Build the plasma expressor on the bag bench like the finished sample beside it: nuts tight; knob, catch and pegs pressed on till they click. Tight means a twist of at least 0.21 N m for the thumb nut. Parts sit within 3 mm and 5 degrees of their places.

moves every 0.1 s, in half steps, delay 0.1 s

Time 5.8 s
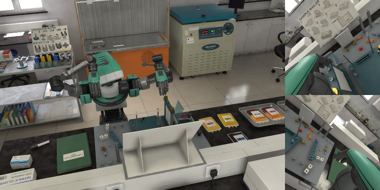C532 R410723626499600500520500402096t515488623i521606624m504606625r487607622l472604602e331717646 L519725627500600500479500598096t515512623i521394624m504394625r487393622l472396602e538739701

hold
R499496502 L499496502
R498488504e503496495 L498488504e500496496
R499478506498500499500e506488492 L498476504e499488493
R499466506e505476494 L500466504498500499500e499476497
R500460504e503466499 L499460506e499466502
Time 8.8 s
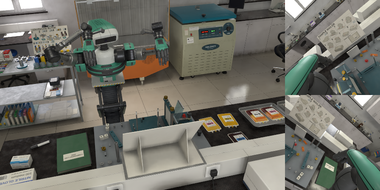C532 R410666627499600499520499402096t515488623i521606624m504606625r487607622l472604602e333663656 L519667628500600499479501598096t515512623i521394624m504394625r487393622l472396602e530682704

R501458498e502460505 L501460498502500501500e493460496
R499458497502500501500e503460504 L501460498e491460495
R499458497e502456505 L501458498e491460495
R501462498e500460504 L498460499e493462496
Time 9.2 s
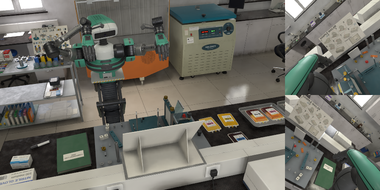C532 R410657627499600499520500402096t515488623i521606624m504606625r487607622l472604602e333654657 L519659627499600500479500598096t515512623i521394624m504394625r487393622l472396602e528674704

R500470500e499466502 L500472500e496470498
R500478500e498476499 L500478500e497480496
R499488497 L501490498e496492491
hold
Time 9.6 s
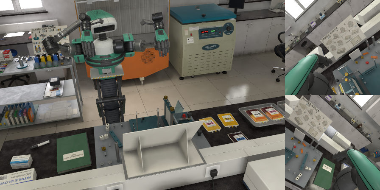C532 R410651627499600500520500402096t515488623i521606624m504606625r487607622l472604602e333647658 L519652627499600500479500598096t515512623i521394624m504394625r487393622l472396602e527668703

hold
L500494500500500500500
R501496503 L499496502
hold
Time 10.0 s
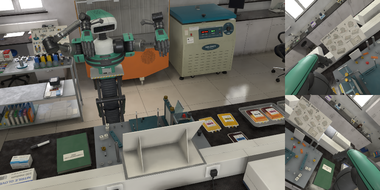C532 R410651626499600500520500402096t515488623i521606624m504606625r487607622l472604602e333647658 L519652627500600500479500598096t515512623i521394624m504394625r487393622l472396602e527668702

hold
B503502500
B509506500
B517512501
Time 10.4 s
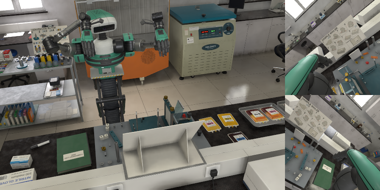C532 R410650626499600500520500402096t515488623i521606624m504606625r487607622l472604602e334647657 L519652627500600500479500598096t515512623i521394624m504394625r487393622l472396602e527668702

B524517501
B530522501
B535526501
B539528502
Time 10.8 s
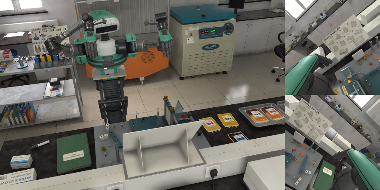C532 R418650619499600500520500402096t515488623i521606624m504606625r487607622l472604602e341647650 L527652620500600500479500598096t515512623i521394624m504394625r487393622l472396602e535668695

B540529502
B540529501
B538528501
B536525501
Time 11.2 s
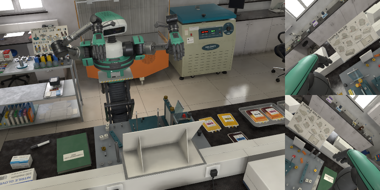C532 R433650606499600500521500402096t515488623i521606624m504606625r487607622l472604602e356647637 L542652607500600500478500598096t515512623i521394624m504394625r487393622l472396602e549668683

B531522501
B525518501
B517513501
B510507501
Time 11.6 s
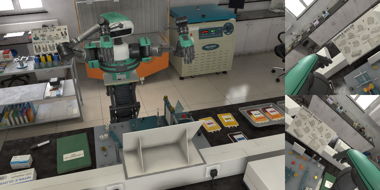C532 R446651595499600500521500402096t515488623i521606624m504606625r487607622l472604602e368647626 L555652596499600500478500598096t515512623i521394624m504394625r487393622l472396602e561668673

hold
hold
hold
hold
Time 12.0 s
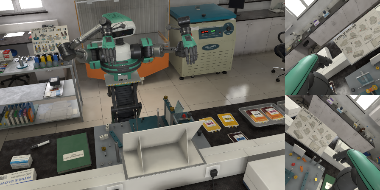C532 R448650593499600500521500402096t515488623i521606624m504606625r487607622l472604602e371647624 L557652595499600500478500598096t515512623i521394624m504394625r487393622l472396602e563668671

hold
hold
hold
hold
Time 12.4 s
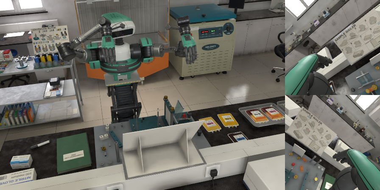C532 R448650593499600500521500402096t515488623i521606624m504606625r487607622l472604602e371647624 L557652595500600500478500598096t515512623i521394624m504394625r487393622l472396602e563668671

hold
hold
hold
R504502500501500498500
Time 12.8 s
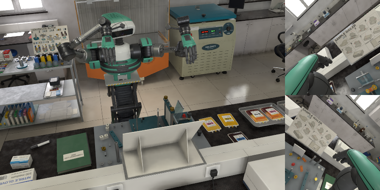C532 R447650593499600500521500402096t515488623i521606624m504606625r487607622l472604602e371647624 L556652595500600500478500598096t515512623i521394624m504394625r487393622l472396602e563668671

R510504503505496496500
R518510509508494489500
R526514516514490482500e496512495
R536516521519488476500e492518494
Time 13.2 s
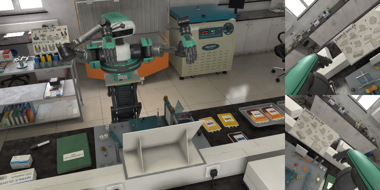C532 R449651594502600503523502403096t515488623i521606624m504606625r487607622l472604602e371648623 L557652595500600500478500598096t515512623i521394624m504394625r487393622l472396602e563668671

R546516528525484470500e493520492
R554514539531484462500e489528490
R557512547538484457500e488534489
R559502555548484451500e488538489
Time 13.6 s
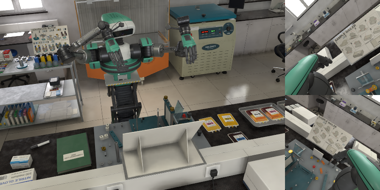C532 R459655600521596520534512407096t515488623i521606624m504606625r487607622l472604602e369652622 L557652595500600500478500598096t515512623i521394624m504394625r487393622l472396602e563668671

R559486564555484445500e488540489
R554468566564486441500e482546491
R545446566573490437500e485550490
R533426558583494435500e481554493
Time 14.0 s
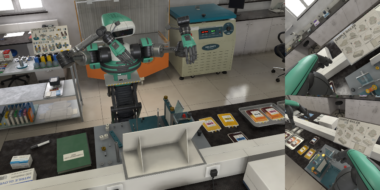C532 R472652614547570554551528419096t515488623i521606624m504606625r487607622l472604602e367660620 L557652595500600500478500598096t515512623i521394624m504394625r487393622l472396602e563668671

R517406541593496433500e478560495
R501392516602500434500e476560499
R481382484613504435500e477562501
R461384448620506438500e475566505
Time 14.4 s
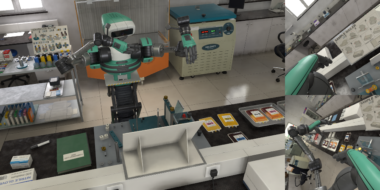C532 R477632624563502578569544443096t515488623i521606624m504606625r487607622l472604602e363671619 L557652595500600500478500598096t515512623i521394624m504394625r487393622l472396602e563668671

R442396409628506440500e472562510
R427420372635508444500e469560516
R417456344639508449500e467558521
R411500325641508454500e467558524
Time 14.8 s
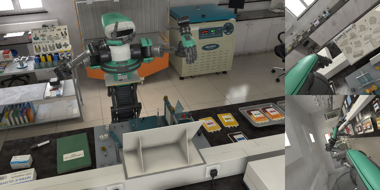C532 R467608607550423540587546480096t515488623i521606624m504606625r487607622l472604602e357682620 L557652595500600500478500598096t515512623i521394624m504394625r487393622l472396602e563668671

R409544320641508458500
R409588324639510462500
R411624341636512467500e466538532
R411652364631514473500e467530533
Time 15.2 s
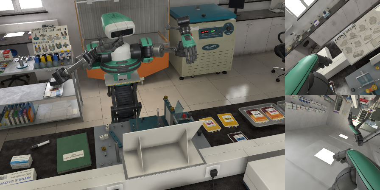C532 R449614569524415454597523509096t515488623i521606624m504606625r487607622l472604602e351692626 L557652595500600500478500598096t515512623i521394624m504394625r487393622l472396602e563668671

R413672394626514478500e463520537
R408682421622516482500e462510539
R407682449616518486500e463500537
R406678476612518488500e463494537
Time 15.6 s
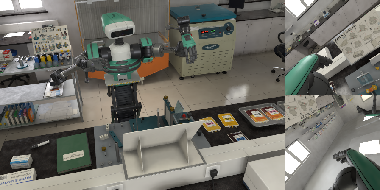C532 R430649544507479402600498508096t515488623i521606624m504606625r487607622l472604602e343696633 L557652595500600500478500598096t515512623i521394624m504394625r487393622l472396602e563668671

R407664501605520489500e465488536
R409648523599518491500e468486535
R414628543592518492500
R422606559586516491500
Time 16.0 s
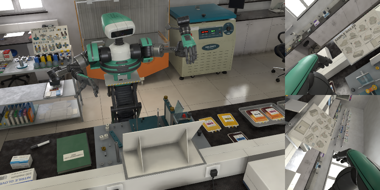C532 R411685543496549413599491490096t515488623i521606624m504606625r487607622l472604602e336695641 L557652595500600500478500598096t515512623i521394624m504394625r487393622l472396602e563668671

R433584569580514490500
R441564571573510490500
R450548571565508491500
R458534568556508493500
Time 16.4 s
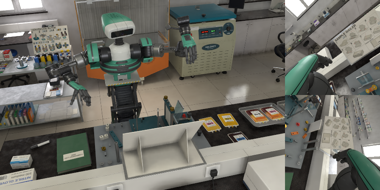C532 R397705557494588452597494476096t515488623i521606624m504606625r487607622l472604602e331691647 L557652595500600500478500598096t515512623i521394624m504394625r487393622l472396602e563668671

R465522563548506494500
R471512555541504494500
R476506546532502494500
R482502535525502495500
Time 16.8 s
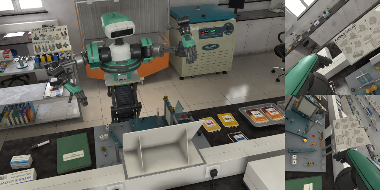C532 R389711572497599485596498471096t515488623i521606624m504606625r487607622l472604602e328689651 L557652595500600500478500598096t515512623i521394624m504394625r487393622l472396602e563668671

R486500527520502497500
R493500517513500498500
R496500507
hold
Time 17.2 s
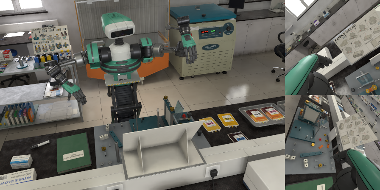C532 R386711578500600499595500470096t515488623i521606624m504606625r487607622l472604602e327687653 L557652595500600500478500598096t515512623i521394624m504394625r487393622l472396602e563668671

hold
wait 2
Ri501500500r500495501
Rm501500500r500472499l501485506
Ri502500500m502500500r501440477l505454502
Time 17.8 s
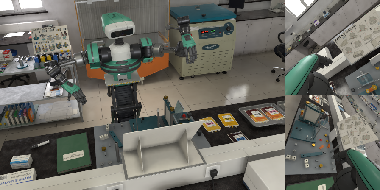C532 R386711578500600500595500470096t515488623i521606624m504606625r488606622l472604602e327687653 L557652595500600500478500598096t515512623i521394624m504394625r487393622l472396602e563668671

Rr502441452l507437478
Rr505466447l506453454
Rr503492467l504481457
Rr500500489l500500479
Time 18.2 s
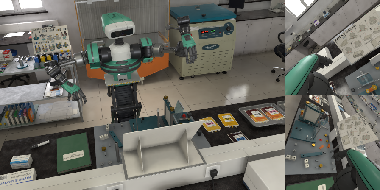C532 R386711578500600500595500470096t515488623i523606624m506606625r490540578l478540583e327687653 L557652595500600500478500598096t515512623i521394624m504394625r487393622l472396602e563668671

Rr500500497l500502495
R506508501500502500500t500504501i501493501m500496500l501500497 L501508503500502500500
R516528504499508502500t500510501i501487501m500490500 L499532511500508500500
R526550507499512502500t500511501i500486501m500488500 L497560519500518500500
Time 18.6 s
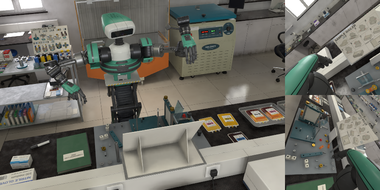C532 R387711578500600500595500470096t515489623i523604625m506606625r490540566l478539561e327687653 L557652595500600500478500598096t515512623i521394624m504394625r487393622l472396602e564669671

R532564508497516501500t500513500i500488500m500488500 L498586526500532500500
R537568508495520502500t500512500i500489500m500488500 L499604533500544500500
R537570508495522502500t500513500i500489500m500488500 L497618537500556500500
R537568508494524503500t500514500i500489500m500488500 L496626538500564500500e529544601
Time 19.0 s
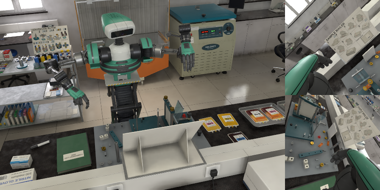C532 R392723579499600498592500460069t515504624i524586626m506590625r491540566l479539559e326686657 L556668600500600500498500600096t515512623i521394624m504394625r487393622l472396602e570679681

R537570508494526503500t500512500i500489500m500488500 L493630539500568500500
R537570508494528503500t500509500i500495500m500490500 L493630539499568502500
R535572507495530502500t500502500i500496500m501495500 L494630537499566502500
R536570505494530503500t500502500m501497500 L496622534500558500500
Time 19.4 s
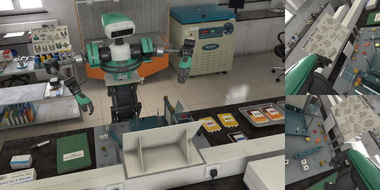C532 R400737581496600495583501444041t515519624i524574626m506575625r491540566l479539559e325687658 L554694607501600501542499591096t515512623i521394624m504394625r487393622l472396602e574686700

R537570506495530504500t500505499i500495499m500497499 L495606531500546500500
R537570506495530504500t499500500i500499500m500499500 L496586525500532500500
R535570507495530504500t500501500i500501500 L499564520500522500500
R533570506495530506500 L498544512500514500500
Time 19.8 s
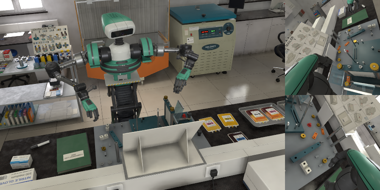C532 R407751582492600494570501429034t515522624i524570625m506572625r491540566l479539559e328695654 L553715613501600500570499572096t515512623i521394624m504394625r487393622l472396602e575686709

R534570504495530506500 L499520506
R533572506495528504500
R531572505495524504500e535560484
R527572505495522504500e536556487
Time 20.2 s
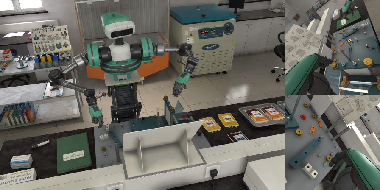C532 R414766583488599493554501416036t515521624i524572625m506572625r491540566l479539559e334708651 L553721615501600500574499567096t515512623i521394624m504394625r487393622l472396602e575686710

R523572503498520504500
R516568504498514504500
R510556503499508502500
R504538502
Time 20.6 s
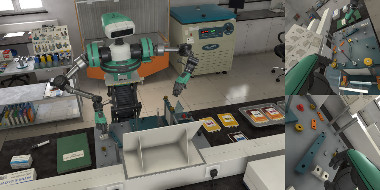C532 R418780584484599493543501410036t515521624i524572625m506572625r491540566l479539559e341718649 L553721615501600500574499567096t515512623i521394624m504394625r487393622l472396602e575686710

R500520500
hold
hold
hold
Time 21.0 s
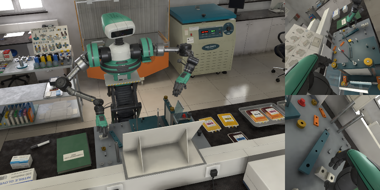C532 R419785584484599493541501409036t515521624i524572625m506572625r491540566l479539559e342721649 L553721615501600500574499567096t515512623i521394624m504394625r487393622l472396602e575686710

hold
R490488515500490500500
R478480529500480500500
R471474539498468499500
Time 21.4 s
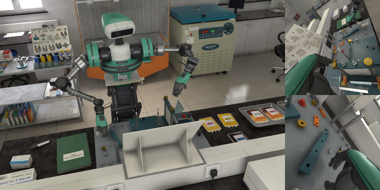C532 R418784585484599493543501410036t515521624i524572625m506572625r491540566l479539559e341720650 L553721615501600500574499567096t515512623i521394624m504394625r487393622l472396602e575686710

R470478541498460499500
R474486536500460500500
R478500529501466498500
R489514517501478498500 L500500500
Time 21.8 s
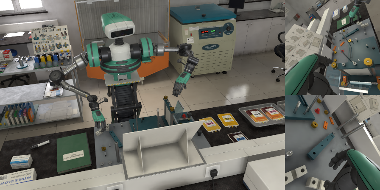C532 R413780592487598488564500423036t515521624i524572625m506572625r491540566l479539559e332708655 L553721615501600500574499567096t515512623i521394624m504394625r487393622l472396602e575686710

R494522508
R499518502502498501500
L500500500
hold
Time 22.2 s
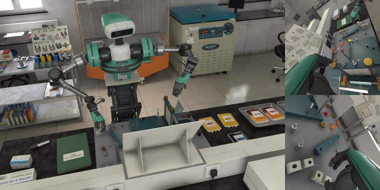C532 R411784595488599488571500430036t515521624i524572625m506572625r491540566l479539559e330706656 L553721615501600500574499567096t515512623i521394624m504394625r487393622l472396602e575686711

hold
hold
hold
R501498498
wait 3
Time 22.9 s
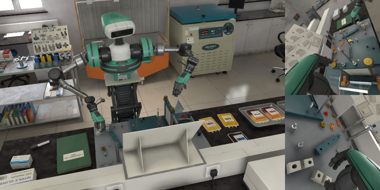C532 R411784594488599488571500430036t515521624i524572625m506572625r491540566l479539559e330706656 L553721615501600500574499567096t515512623i521394624m504394625r487393622l472396602e575686711

R493504510498490499500
R486510518498480499500
R487522516500484500500
R494532508
R501536503501498498500
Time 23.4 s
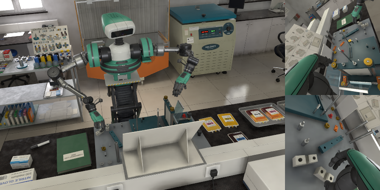C532 R409785596489598486577499436036t515521624i524572625m506572625r491540566l479539559e329703657 L553721615501600500574499567096t515512623i521394624m504394625r487393622l472396602e575686710

R500530500t500502500i500497500m500497500
R500516500t500504500i500495500m500495500
Rt500504500i500495500m500495500
R500500500t500504500i500495500m500495500
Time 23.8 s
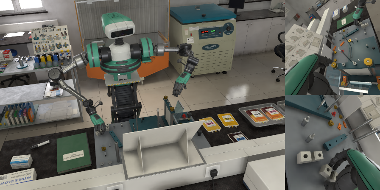C532 R409791597490599487578499437032t515523624i524570625m506570625r491540566l479539559e330706657 L553721615501600500574499567096t515512623i521394624m504394625r487393622l472396602e575686711

Rt500504500i500495500m500495500
Rt500504500i500495500m500495500
Rt500504500i500495500m500495500
Rt500504500i500494500m500495500
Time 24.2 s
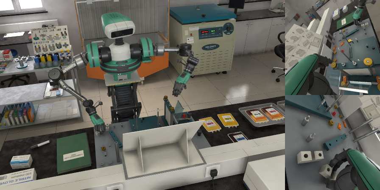C532 R409791597490599487577499437021t515528624i524564626m506564625r491540566l479539559e330707657 L553721615501600500574499567096t515512623i521394624m504394625r487393622l472396602e575686711

Rt500504499i500498499m500498499
Rt501512496i499496498m499496497r500501498l500501498
Rt502520494i498493497m499493496r500500497l500500497
Rt502520494i498491497m499491496
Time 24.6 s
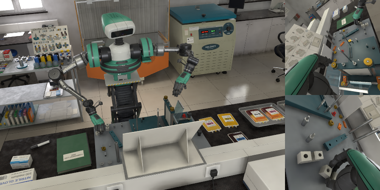C532 R409791597490599486577499437019t515529624i524562625m506562625r491540566l479539559e330707657 L553721615501600500574499567096t515512623i521394624m504394625r487393622l472396602e575686711

R500496500i498490497r500500497l501500497
R504484502m500490496r500500497
R511468501500498500500i499489497l501501498
R529454504500494500500r499500497l500500498
